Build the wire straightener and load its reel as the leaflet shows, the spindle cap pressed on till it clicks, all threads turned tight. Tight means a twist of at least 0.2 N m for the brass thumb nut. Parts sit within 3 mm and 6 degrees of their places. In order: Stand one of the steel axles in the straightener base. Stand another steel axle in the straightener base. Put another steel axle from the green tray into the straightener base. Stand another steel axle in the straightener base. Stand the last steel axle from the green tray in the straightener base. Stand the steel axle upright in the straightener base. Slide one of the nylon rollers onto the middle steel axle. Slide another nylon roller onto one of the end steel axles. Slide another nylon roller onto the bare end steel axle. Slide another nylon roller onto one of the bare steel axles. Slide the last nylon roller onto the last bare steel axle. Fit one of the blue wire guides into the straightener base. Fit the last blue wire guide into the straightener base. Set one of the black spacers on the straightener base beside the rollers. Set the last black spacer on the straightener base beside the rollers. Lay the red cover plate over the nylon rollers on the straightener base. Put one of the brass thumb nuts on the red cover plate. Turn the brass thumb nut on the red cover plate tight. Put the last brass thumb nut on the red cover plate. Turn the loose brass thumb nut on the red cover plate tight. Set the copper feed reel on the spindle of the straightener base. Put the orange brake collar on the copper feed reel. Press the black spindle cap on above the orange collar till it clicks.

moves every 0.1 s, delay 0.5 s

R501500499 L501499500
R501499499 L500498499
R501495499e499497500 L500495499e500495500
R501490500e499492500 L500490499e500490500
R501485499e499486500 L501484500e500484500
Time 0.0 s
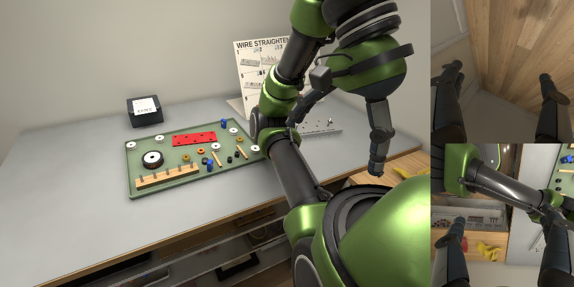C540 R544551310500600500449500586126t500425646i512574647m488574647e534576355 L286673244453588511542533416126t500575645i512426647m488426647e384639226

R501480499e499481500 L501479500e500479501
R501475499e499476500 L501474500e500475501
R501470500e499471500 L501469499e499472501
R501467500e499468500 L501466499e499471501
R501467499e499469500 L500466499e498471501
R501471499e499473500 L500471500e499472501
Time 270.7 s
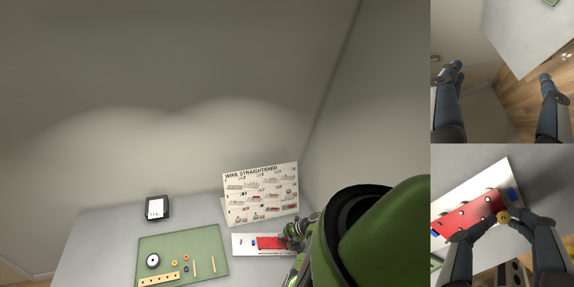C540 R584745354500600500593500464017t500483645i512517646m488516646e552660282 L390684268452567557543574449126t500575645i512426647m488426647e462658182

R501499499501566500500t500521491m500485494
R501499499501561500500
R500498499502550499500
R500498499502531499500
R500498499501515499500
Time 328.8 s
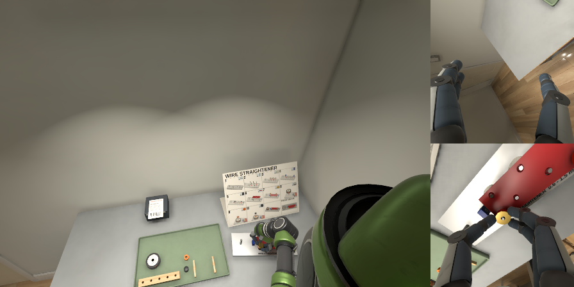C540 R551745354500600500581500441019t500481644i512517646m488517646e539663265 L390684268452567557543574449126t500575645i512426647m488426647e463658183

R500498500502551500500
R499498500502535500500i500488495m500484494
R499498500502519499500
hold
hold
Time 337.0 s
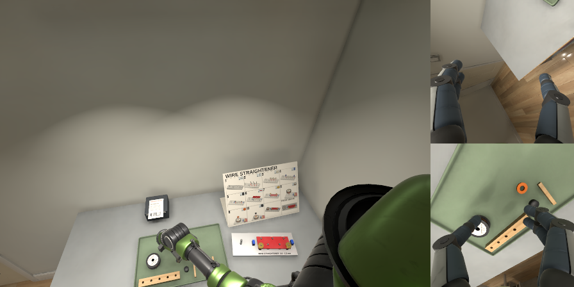C540 R445739343501600501587499451073t500454646i512544647m488544646e521660277 L390684268452567557543574449126t500575645i512426647m488426647e463658183

hold
R502502500
hold
hold
hold
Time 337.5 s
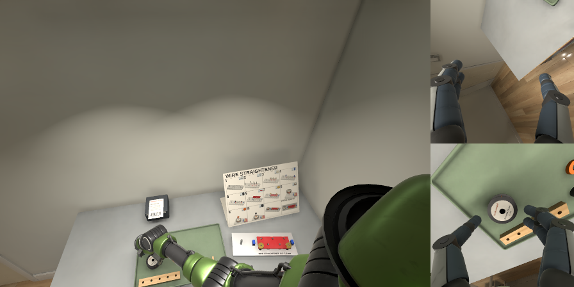C540 R425745341501600500594499466073t500454646i512544647m488544646e504653287 L390684268452567557544574449126t500575645i512426647m488426647e464658182

hold
hold
hold
R502499499
hold
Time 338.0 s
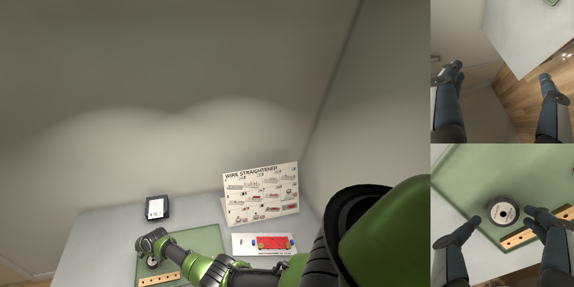C540 R425747341500600500594500466073t500454646i512544647m488544646e503652288 L390684268452567557544574449126t500575645i512426647m488426647e463658182

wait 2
R501502499
R502506499
R502511499
R502515499
R501515499
R501513499
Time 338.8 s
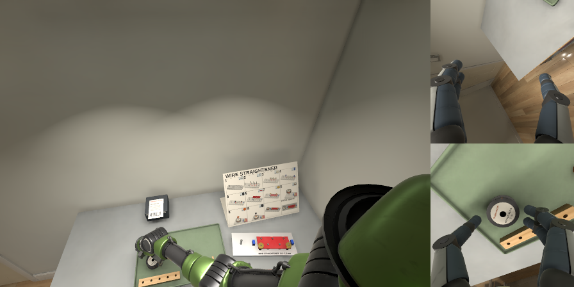C540 R425747341500600500594500466073t500454646i512544647m488544646e503652288 L390684268452567557544574449126t500575645i512426647m488426647e463658182

R500508500500500500500
hold
hold
Rt500504500i500496500m500496500
Rt500505500i500495500m500495500
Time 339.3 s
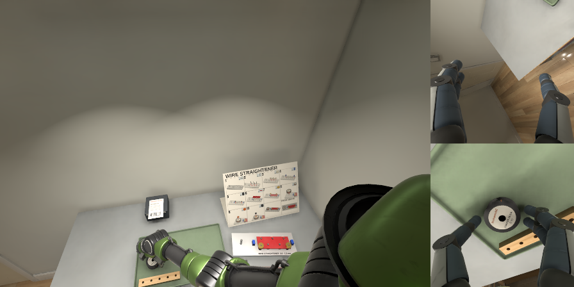C540 R425753341500600500594500466073t500454646i512544647m488544646e499649291 L390684268452567557544574449126t500575645i512426647m488426647e463658182

Rt500505500m500495500
Rt500505500i500495500m500495500
Rt500505500i500495500m500495500
Rt500505500i500495500m500495500
Rt500505500i500495500m500495500
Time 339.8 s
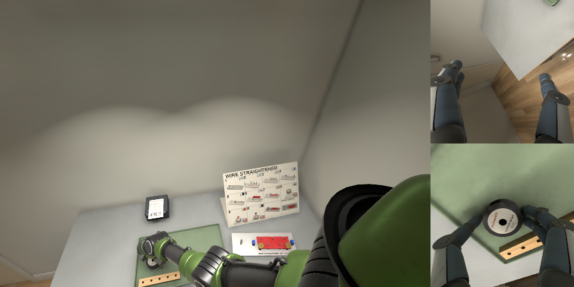C540 R425754341500600500594500466072t500455646i512544647m488544646e498648292 L390684268452567557544574449126t500575645i512426647m488426647e463658182

Rt500505500i500495500m500495500
Rt500505500i500495500m500495500
Rt500499500i500495500m500501500
Rt500502500i500499500m500499500
Rt500506499i500497499m500496500
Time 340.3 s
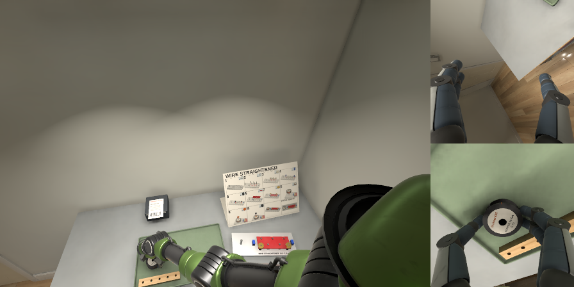C540 R425754341500600500594500466055t500464646i512536647m488535646e498648292 L390684268452567557544574449126t500575645i512426647m488426647e463658182

Rt500511498i500494499m500493499
hold
Rt500509498i500492498m500492498
hold
Ri500491498
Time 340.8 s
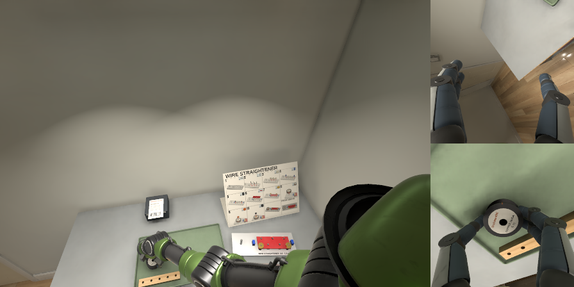C540 R425754341500600500594500466051t500465646i512532647m488534647e498648292 L390684268452567557544574449126t500575645i512426647m488426647e463658182

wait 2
R502487499
R504474500
R512462501
R523458504
R539464506
R553474509
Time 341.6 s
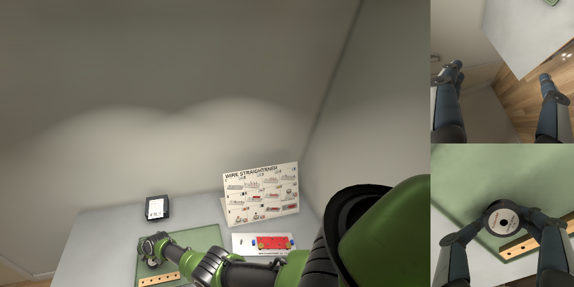C540 R425754341500600500594500466048t500468645i512532647m488533646e499649292 L390684268452567557544574449126t500575645i512426647m488426647e463658182

R563486511
R568494512
R570498513
R571499513
R571499512
